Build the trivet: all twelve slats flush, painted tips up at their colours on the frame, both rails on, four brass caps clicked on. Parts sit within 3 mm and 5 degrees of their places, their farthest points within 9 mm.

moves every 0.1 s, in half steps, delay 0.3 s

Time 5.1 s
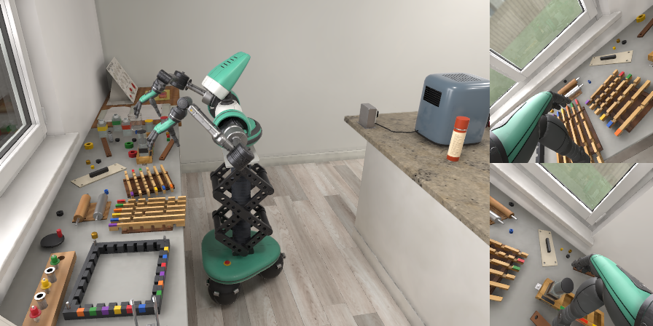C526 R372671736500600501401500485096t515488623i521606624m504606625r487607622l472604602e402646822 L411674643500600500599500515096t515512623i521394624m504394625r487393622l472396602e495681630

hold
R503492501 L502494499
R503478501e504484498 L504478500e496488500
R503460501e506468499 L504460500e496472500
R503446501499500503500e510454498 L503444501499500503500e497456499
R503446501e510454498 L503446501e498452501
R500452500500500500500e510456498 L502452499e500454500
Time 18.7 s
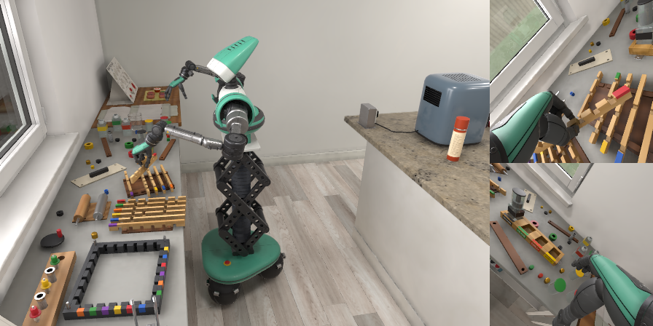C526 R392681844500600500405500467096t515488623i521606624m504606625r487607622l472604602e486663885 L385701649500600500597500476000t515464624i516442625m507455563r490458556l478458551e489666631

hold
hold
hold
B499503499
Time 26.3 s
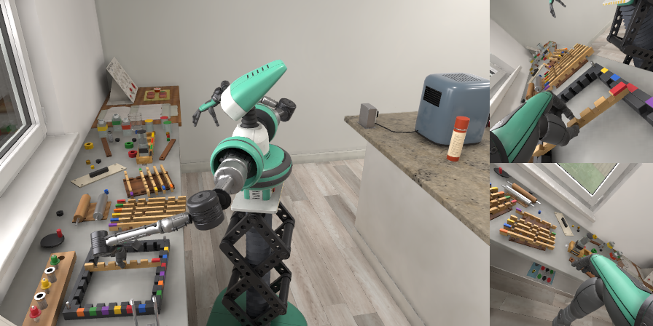C526 R449681727500600500400500502096t515488623i521606624m504606625r487607622l472604602e552663733 L394728514497599512504512401001t515464624i516442625m507454562r490457556l478458551e471659492

L500506500
L500510500
L500512500
L500512500
L500512500
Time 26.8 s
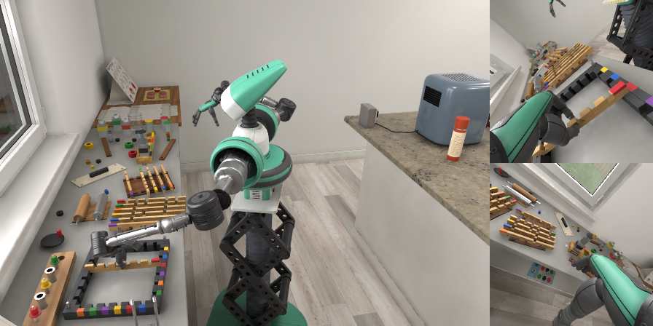C526 R449681727500600500400500502096t515488623i521606624m504606625r487607622l472604602e552663733 L394729514497599512504512401001t515464624i516442625m507454562r490457556l478458551e471659492

L500512500
L500512500
L500510500
L500510500
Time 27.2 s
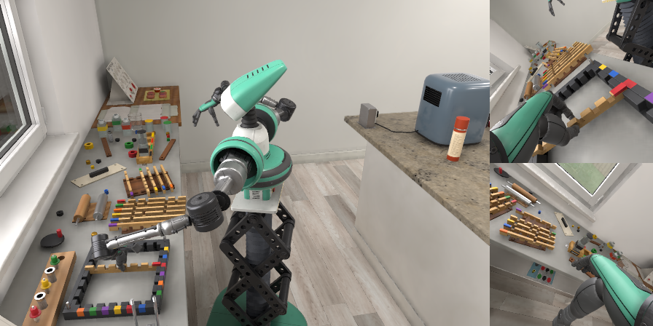C526 R449681727500600500400500502096t515488623i521606624m504606625r487607622l472604602e552663733 L394731514497599512504512401001t515464624i516442625m507454562r490457556l478458551e470661492

hold
hold
hold
Lt500496499i501504499
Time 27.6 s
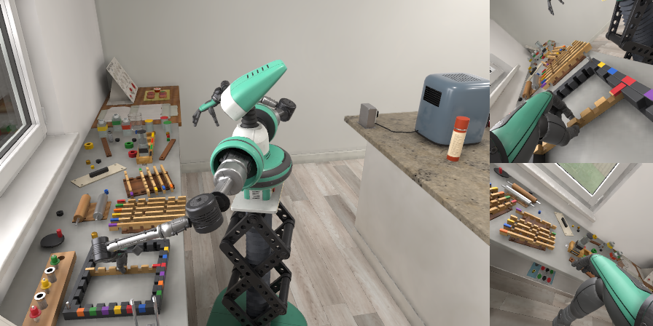C526 R449681727500600500400500502096t515488623i521606624m504606625r487607622l472604602e552663733 L394734514497599512504512401001t515464624i516442625m507454562r490457556l478458551e470662492

L500498500t500499500i500501500
Lt500501500i500499500
L500496500t500502500i500498500
L500486500t500502500i500498500
L501472497t500503500i499497500
L501454488493500499500t500503500m500500502r500501502l500501501
L501442488485500496500t500503500m500503504r500502504l501503503
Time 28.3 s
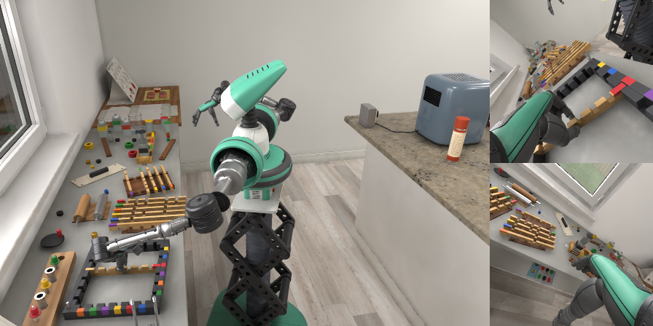C526 R449681727500600500400500502096t515488623i521606624m504606625r487607622l472604602e552663733 L394733514497599512504512401004t515466625i516440626m507454562r490457556l478458551e470662492

L501446535485500496500i500499500m500502508r500501503l501502505
L502462594487498495500m500501504r500501506
L500480628m500500503l500500502
L500494637497498499500m500500502r500501505l500500502
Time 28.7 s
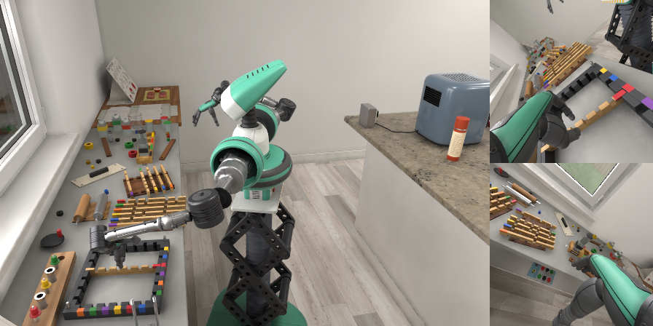C526 R449681727500600500400500502096t515488623i521606624m504606625r487607622l472604602e552663733 L394723512499600505504505400008t515469625i515437626m507457565r490459559l479461553e471658491

L500500637r500500502
L499500635501498502500m500500502r500500502l500500502
L499500635501496502500m499500502
L499500635m499500502l500500502
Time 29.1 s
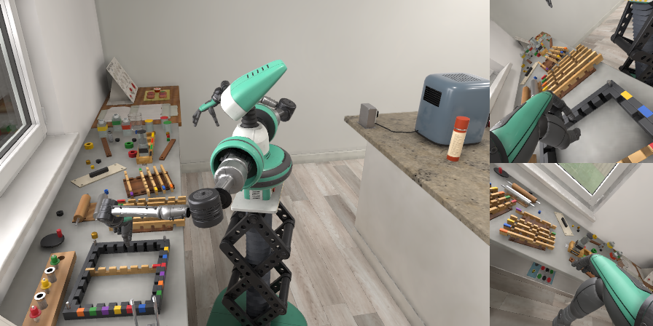C526 R449681728500600500400500502096t515488623i521606624m504606625r487607622l472604602e552663733 L394720542501600500505500400008t515470625i515437626m507457570r490460565l479461557e470660492

L499500635m500500502
L500500637502498499500m500499502
L500500637
L499500635501496502500
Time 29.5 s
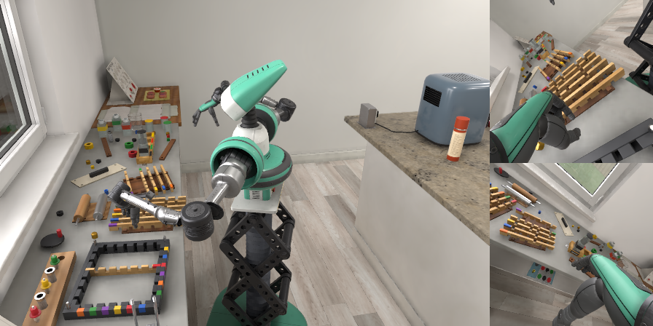C526 R449681727500600500400500502096t515488623i521606624m504606625r487607622l472604602e552663733 L394720566500600500506500400008t515470625i515437626m506457572r490460566l478461559e464672496

L501500634
L501500634
L499500635500498500500
L500506628e447520589
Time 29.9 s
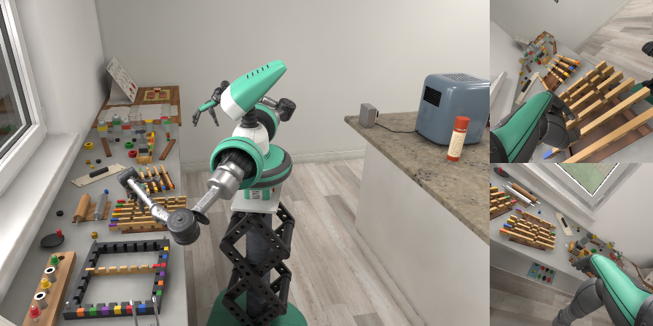C526 R449681727500600500400500502096t515488623i521606624m504606625r487607622l472604602e552663733 L394719595500600500508500400008t515470625i515437626m506456574r490460566l478461559e450686508

L501524597
L500540557503498501500
L499534522
hold
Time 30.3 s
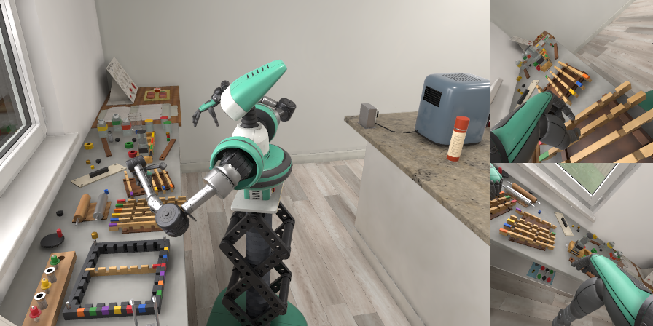C526 R449681728500600500400500502096t515488623i521606624m504606625r487607622l472604602e552663733 L395720623500600500509500400008t515470625i515437626m506456574r490460566l478461559e437693528

L501502497
hold
L500502500
L502510499498500501500
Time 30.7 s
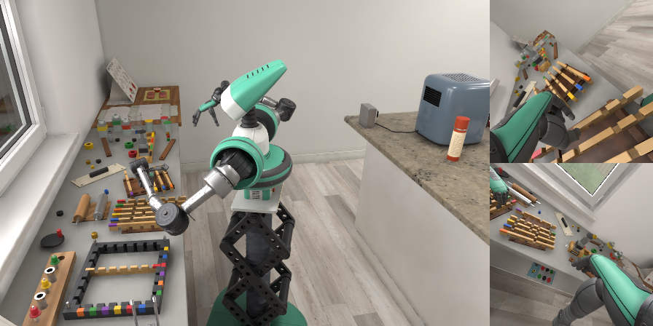C526 R449681727500600500400500502096t515488623i521606624m504606625r487607622l472604602e552663733 L394725628500600501510501400008t515470625i515437626m506456574r490460566l478461559e436696533

L503520496
L503522496
L501520497
L500520500
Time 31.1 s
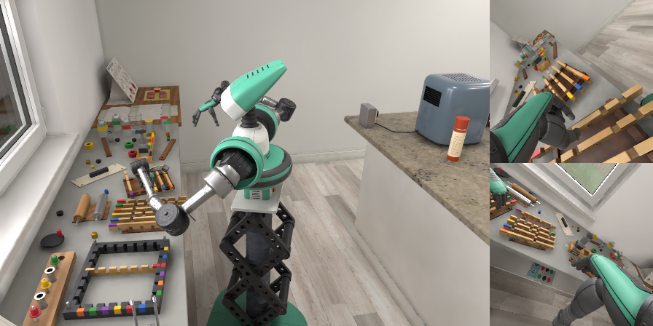C526 R449681728500600500400500502096t515488623i521606624m504606625r487607622l472604602e552663733 L395727628500600500510500400008t515470625i515437626m506456574r490460566l478461559e436696533

L500518500
L500510500
hold
L500500500
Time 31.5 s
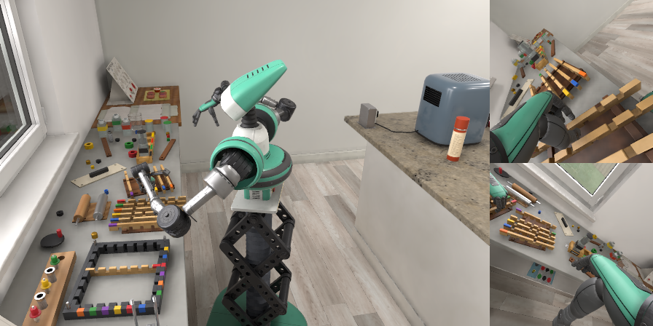C526 R449681727500600500400500502096t515488623i521606624m504606625r487607622l472604602e552663733 L395731627500600500510500400008t515470625i515437626m506456574r490460566l478461559e438697532

hold
Lt500497500i500504500
Lt500494500i501506500
Li501506500
Lt500495500i501506500
Lt500498499i500503499
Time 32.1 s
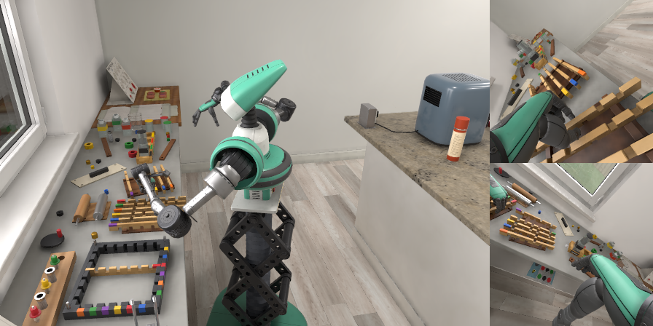C526 R449681727500600500400500502096t515488623i521606624m504606625r487607622l472604602e552663733 L395732627500600500510500400006t515468625i515439626m506456574r490460566l478461559e438698532

Lt500494498i500507498m500500499r500500499l501500499
Lt501490496i502510496m500500497r500500497l501500497
hold
Lt501490497i502510496m500500497r500500497l501500497
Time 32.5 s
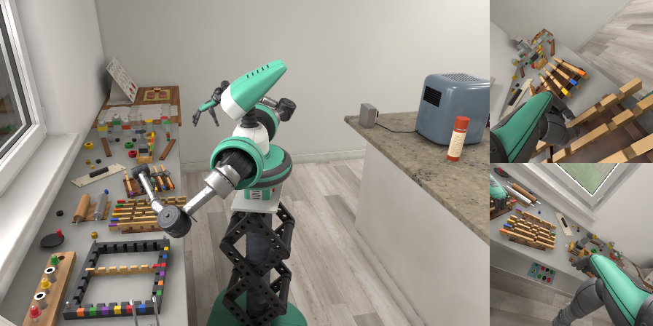C526 R449681727500600500400500502096t515488623i521606624m504606625r487607622l472604602e552663733 L395732627500600500510500400001t515466625i516442626m506456574r490460566l478461559e438698532

Lm500500497r500500497
Li501510497m500500497l500500498
Lm500500497r500500497l500500498
L500496500
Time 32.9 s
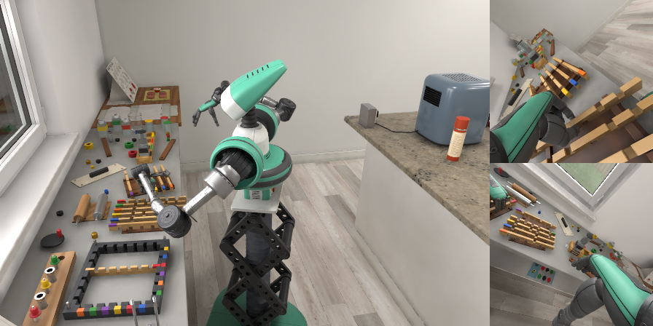C526 R449681728500600500400500502096t515488623i521606624m504606625r487607622l472604602e552663733 L395732627500600500510500400000t516464624i517443625m506456571r491460562l479461556e438698532

L500484500m500500497r499500497l500499498
L500468500
L501450497m500500497r500499498
L501438488500496500500m500500497l500499499
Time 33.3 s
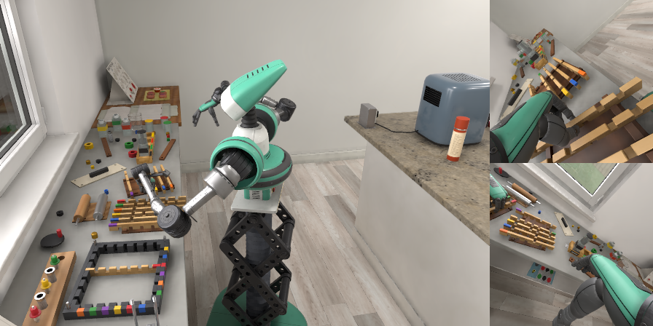C526 R449681727500600500400500502096t515488623i521606624m504606625r487607622l472604602e552663733 L395732627500600500510500400000t516464624i516443626m506456567r491460559l479461554e438698532

L507440448500480500500
L512450404500464500500m500499499r499499499l500499499
L516472373500454500500
L516488364502450499500
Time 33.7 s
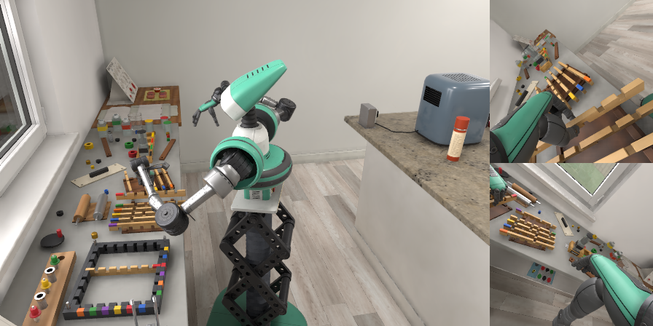C526 R449681728500600500400500502096t515488623i521606624m504606625r487607622l472604602e552663733 L395721625500600500512500401000t515464624i516443626m506456564r490459557l478459552e436695532

L517498362500448500500r500498499
L516500364499448498500
L514500370499450498500
L514498374500452500500
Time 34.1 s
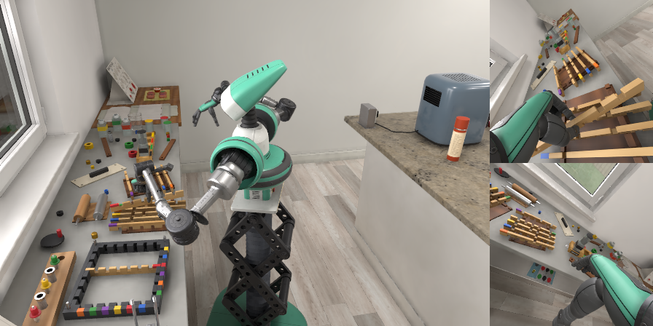C526 R449681727500600500400500502096t515488623i521606624m504606625r487607622l472604602e552663733 L398716599499600501545501410000t515464624i516443626m506455563r490458557l478459551e449688510

L515496372498452501500e596310473
L517496366497450499500
L514496361498448501500
L514498361500448500500
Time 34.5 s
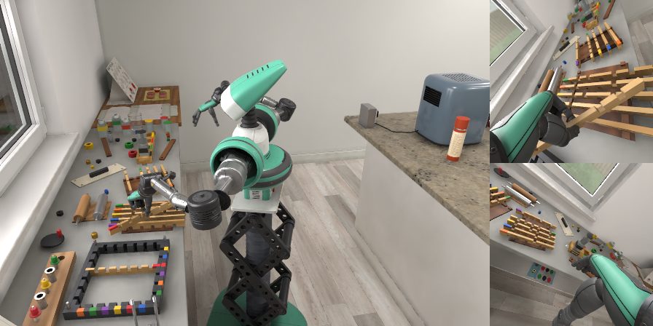C526 R449681727500600500400500502096t515488623i521606624m504606625r487607622l472604602e552663733 L401716572500600501573501432000t515464624i516443626m506455563r490457556l478459551e470659492

L514498361500448500500
L516498360498448501500
L517498362498450501500
L516500364499450498500
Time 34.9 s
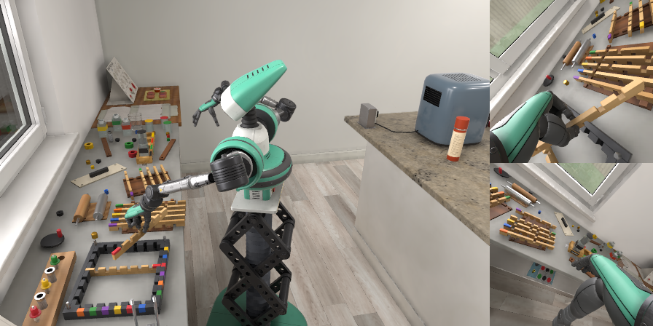C526 R449681728500600500400500502096t515488623i521606624m504606625r487607622l472604602e552663733 L404716544500600501593500464000t515464624i516443626m506455563r490457556l478459551e489630494

L513520397499460498500
L507542435497476499500
L502540471498490501500
hold
